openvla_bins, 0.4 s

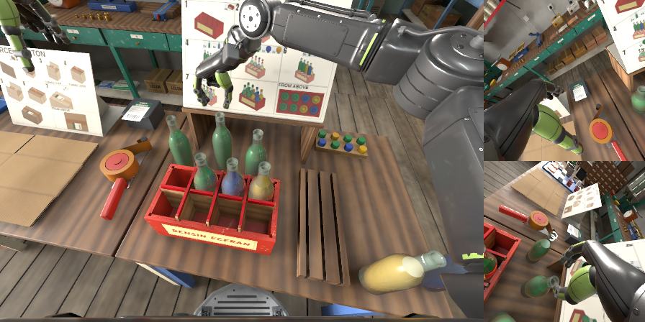R -68 -154 535, 0 62 78, -94 -27 22, 42, tips 15 19 124, 24 75 125, 7 76 126, -10 40 66, -21 39 60. L -386 -219 406, 0 62 78, 1 78 -62, 96, tips 15 12 123, 21 -106 124, 4 -106 125, -13 -107 122, -28 -104 102. Base. Head 0 52. Camera 600, 0 -62 -79

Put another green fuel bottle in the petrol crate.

131 126 131 128 110 104 111 128 128 128 128 128 128 128 128 128 128 128 128 128 128 128 128 128 128 128 128 128 255 128 128 128 128 128 128 128 128 128 128 128 128 128 128 128 128 128 128 128 128
